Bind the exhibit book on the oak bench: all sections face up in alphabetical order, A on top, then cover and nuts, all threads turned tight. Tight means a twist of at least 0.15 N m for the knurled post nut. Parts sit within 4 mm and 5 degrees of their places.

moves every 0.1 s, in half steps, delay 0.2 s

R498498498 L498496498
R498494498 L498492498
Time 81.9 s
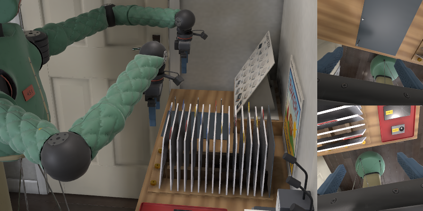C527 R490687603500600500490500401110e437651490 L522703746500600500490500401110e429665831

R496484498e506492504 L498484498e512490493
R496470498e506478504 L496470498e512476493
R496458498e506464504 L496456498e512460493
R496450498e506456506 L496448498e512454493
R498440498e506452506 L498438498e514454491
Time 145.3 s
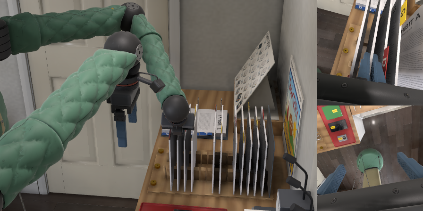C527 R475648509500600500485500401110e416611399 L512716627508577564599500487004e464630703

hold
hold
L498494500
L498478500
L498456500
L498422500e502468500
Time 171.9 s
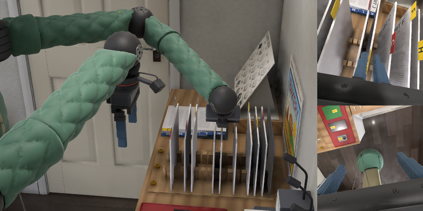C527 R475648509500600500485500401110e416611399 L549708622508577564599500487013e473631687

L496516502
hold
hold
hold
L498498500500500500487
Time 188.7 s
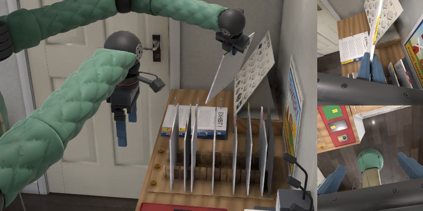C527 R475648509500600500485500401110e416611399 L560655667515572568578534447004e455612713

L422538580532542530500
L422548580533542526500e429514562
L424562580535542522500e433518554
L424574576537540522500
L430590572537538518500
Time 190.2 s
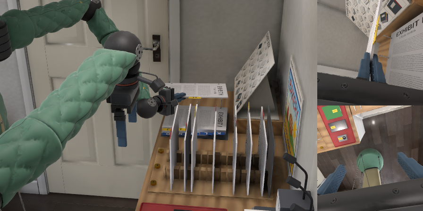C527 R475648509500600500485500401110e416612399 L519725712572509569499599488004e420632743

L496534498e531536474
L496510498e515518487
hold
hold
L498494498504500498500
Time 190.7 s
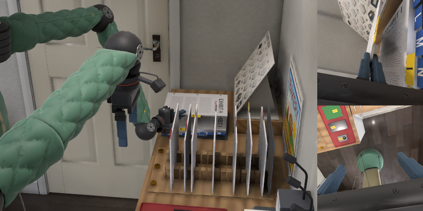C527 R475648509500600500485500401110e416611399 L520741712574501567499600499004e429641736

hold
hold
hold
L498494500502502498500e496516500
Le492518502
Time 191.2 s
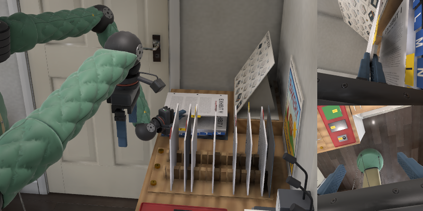C527 R475648509500600500485500401110e416611399 L520741711575500567500600500004e430641736

L498496500502502498500
L500498496500502498500e500514498
L500504496498502500500e496518500
L498512498496502500500e498520498
L498520498496502498500e504524494
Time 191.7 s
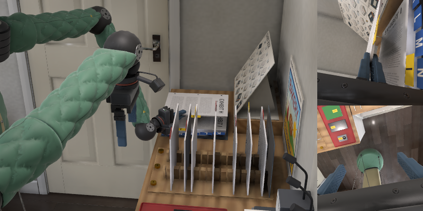C527 R475648509500600500485500401110e416611399 L520742711576500565500600500004e427643737

L498530500494500498500e504532492
L498534500494500500500e500540492
L498528500496500500500
L496518498496502500500
L498506498
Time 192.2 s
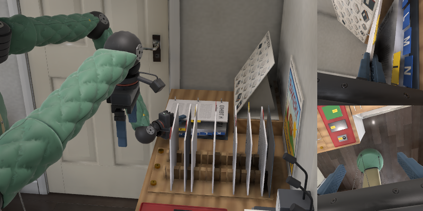C527 R475648509500600500485500401110e416611399 L520749711576505565499600494004e424649738

hold
hold
hold
L498494498500500500511
L498496498
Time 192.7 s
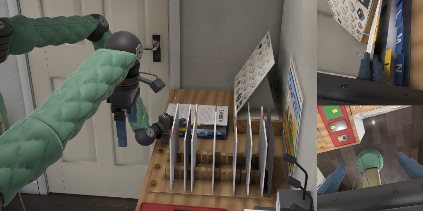C527 R475648509500600500485500401110e416611399 L520752712576507564498600491004e424651738

hold
L498496498502500498500
hold
hold
L494496496498500500500
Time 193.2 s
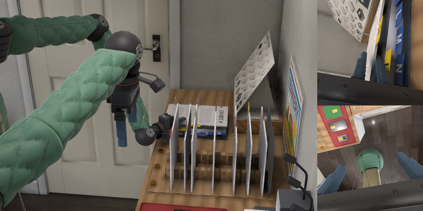C527 R475648509500600500485500401110e416611399 L520752711576507564499600491016e424651738

L485496491494500500500
L473494479486500503500
L458494468480500503500
L448492461474500503500
L446490457470500504500
L452476463466500506500e469476522
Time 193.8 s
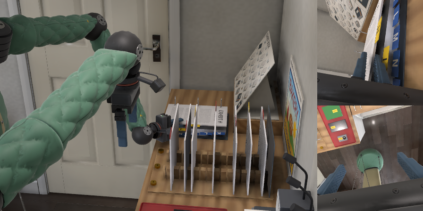C527 R475648509500600500485500401110e416611399 L515752708576513564497598483015e421650740

L460460472464500506500e459464528
L473434481462498506500
L483412489458494506500
L490396495456484504500
L492394496456474502500
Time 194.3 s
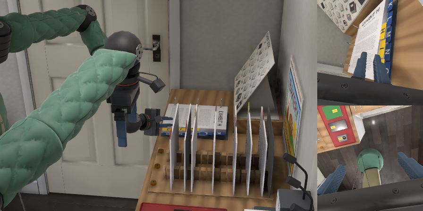C527 R475648509500600500485500401110e416612399 L505744700574535557493589454015e409642748

L495398490458466500500
L501404480462458498500
L506412462464452496500e543482486
L513416441466450494500e567488476
L520414425467450490500e584490467
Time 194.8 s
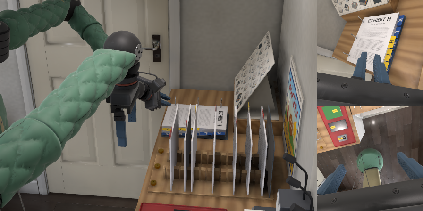C527 R475648509500600500485500401110e416612399 L503719698560558555507565424015e395633754

L521416415469450488500
L525420408469450484500
L523434409471450482500
L525454408473450479500
L525474410477452477500e599510438
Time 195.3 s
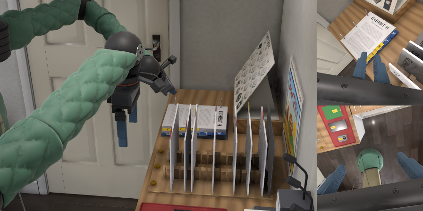C527 R475648509500600500485500401110e416611399 L508699680541570558546538420015e412630747

L527490410479450477500e600514432
L527496404481448475500e602520424
L527504402485448477500e602528418
L526508398491446482500e611514402
L526518394495448488500e618490385
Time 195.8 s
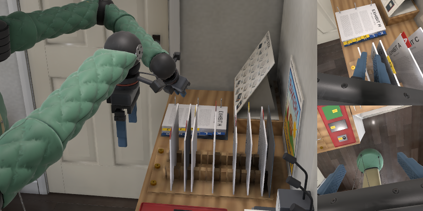C527 R475648509500600500485500401110e416611399 L515693656530576558582511444015e435633733

L528520392500454494500e613468378
L525524402500464498500e600464380
Re506506504 L516520429500478500500e569466408
L510512457498490498500e543478440
L501502484e522490467
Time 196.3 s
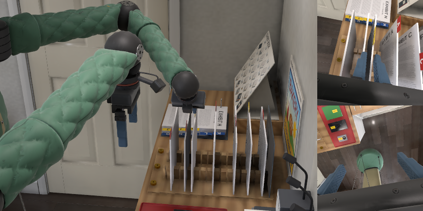C527 R475648509500600500485500401110e416611399 L523699631511576564598500482015e461629707

Le511500483
L498498502500500500500
hold
hold
hold
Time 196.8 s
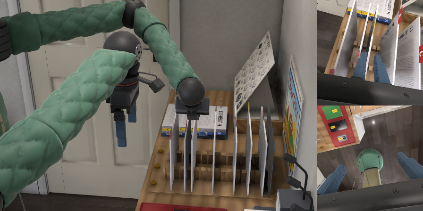C527 R475647509500600500485500401110e416611399 L524700625509576564599500487015e466625700

L498506500e507502490
L496518500e511498483
L496538502e517498477
L498552500e517506475
L498558500
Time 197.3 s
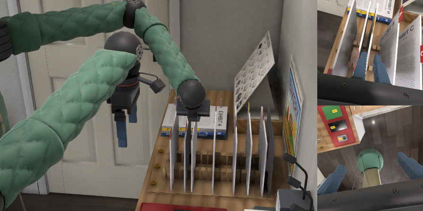C527 R475648509500600500485500401110e416611399 L524703625508576564599500487015e466624699

L498548500
L498532500
L498514500
L496502500
hold
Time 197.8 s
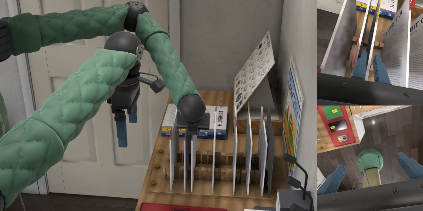C527 R475648509500600500485500401110e416611399 L524715625508576564599500487015e468628697

L498498500500500500485
hold
L498498500
hold
hold
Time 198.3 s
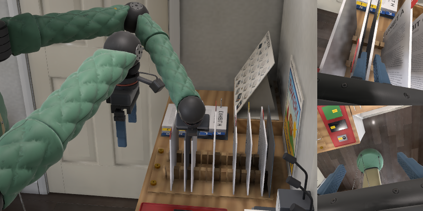C527 R475648509500600500485500401110e416611399 L524716625508576564599500487007e468628696

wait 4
L496498502
hold
hold
hold
L498480500
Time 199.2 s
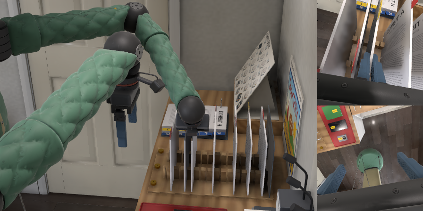C527 R475648509500600500485500401110e416611399 L524716625509576564599500487004e468628697

L498456500
Re508508506 L498420502e500466500
L496394504e494452508
Re506504506 L499374518e491446515
L502368532e481446523
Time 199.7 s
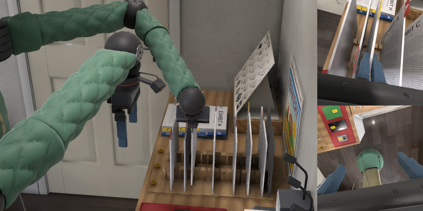C527 R475648509500600500485500401110e416611399 L524706626508577564599500487004e467625698

L505362554e470442536
L506366570e462448542
L508368578e458452544
L506370580500502500500e456454542
L502390578502510504500
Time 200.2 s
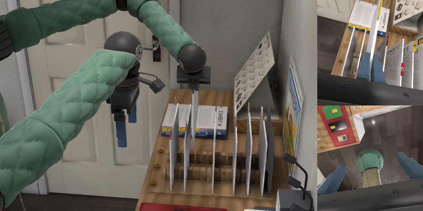C527 R475648509500600500485500401110e416611399 L525673637508577564599500487004e458610709

L496416580505520510500
L492454577507532520500e458468534
L488480577510540528500e456450528
L484500575514544533500e461454522
L482508571518544535500e471478518
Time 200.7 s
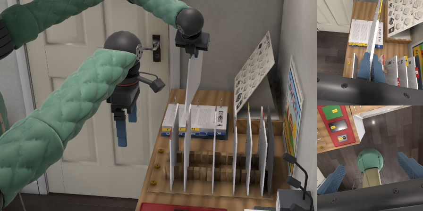C527 R475648509500600500485500401110e416611399 L526653658512576564595510470004e444601723

L482514571522544537500
L484518569524542535500
L484524569528542533500
L484528569530542530500
L486534569532542528500
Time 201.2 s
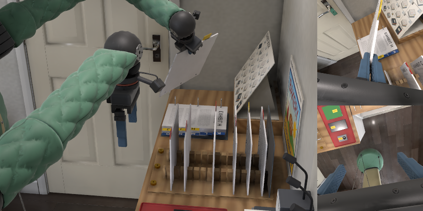C527 R475648509500600500485500401110e416611399 L522657677516568571569544442004e432596731

L486542569533542526500
L486558569535542524500e473542526
L488574569537542522500e468564532
L490592569539540518500
L490608565539540514500
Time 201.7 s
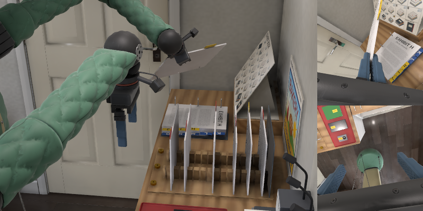C527 R475648509500600500485500401110e416611399 L520670695531551580532574440004e421603740

L491618555541542512500
L493630546543542510500e508534500
L498632532542540506500e539524482
L501636518542540504500e564530466
L502632504540534502500e582542455
